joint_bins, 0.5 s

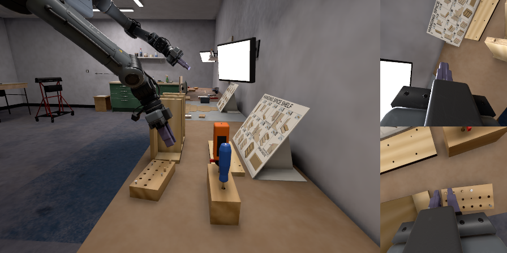R joints 27 45 -73 84 -17 -45 101, 462 -294 986, 43 -10 -90, -23 -97 0, 20. L joints 49 62 -82 114 -6 -33 8, 549 193 1254, 74 -34 -58, -64 -12 -76, 0. Torso joints 780. Base. Camera 480 -922 1227, 8 96 -28, 100 -8 2

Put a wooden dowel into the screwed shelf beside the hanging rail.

125 111 127 98 137 136 125 54 128 128 128 128 128 128 128 1 128 128 128 128
